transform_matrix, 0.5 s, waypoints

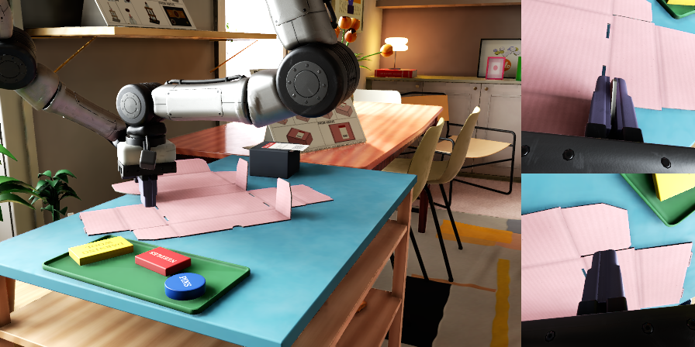R 134 -58 68, -1 1 -100, -59 81 2, 0. L 311 21 46, -72 -54 -44, -60 80 0, 2. Base. Camera -698 -441 341, 95 20 -25, 20 -98 0
right matrix: -0.807 -0.591 -0.011 0.134 -0.591 0.807 0.014 -0.058 0.000 0.018 -1.000 0.068; gripper: 0.000
left matrix: -0.352 -0.600 -0.719 0.311 -0.262 0.800 -0.540 0.021 0.899 -0.002 -0.438 0.046; gripper: 0.002
base: 0.000 0.000 0.000

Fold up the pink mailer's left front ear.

right matrix: -0.809 -0.588 -0.010 0.107 -0.588 0.809 0.015 -0.021 -0.001 0.018 -1.000 0.014
left matrix: -0.356 -0.600 -0.716 0.311 -0.260 0.800 -0.541 0.021 0.897 -0.007 -0.441 0.046; gripper: 0.000
